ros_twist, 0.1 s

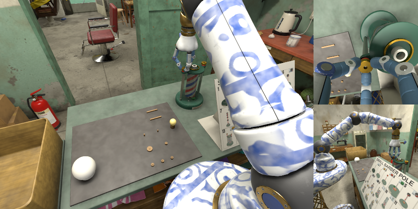R 563 -282 228, -1 0 -100, -85 -53 1, 18, tips 0 -17 146, 15 9 145, -14 9 146. Base. Camera 103 212 589, 61 -44 -66, -59 -80 -1

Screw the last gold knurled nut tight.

twist: {linear: {x: 0.000, y: 0.000, z: 0.009}, angular: {x: -0.01, y: -0.02, z: -2.14}}
gripper: {position: 0.003}
thumb: {thumb_x: 0.000, thumb_y: 0.000, thumb_z: 0.000}
index: {index_x: 0.000, index_y: 0.000, index_z: 0.000}
middle: {middle_x: 0.000, middle_y: 0.000, middle_z: 0.000}
cmd_vel: {linear: {x: 0.000, y: 0.000}, angular: {z: 0.00}}
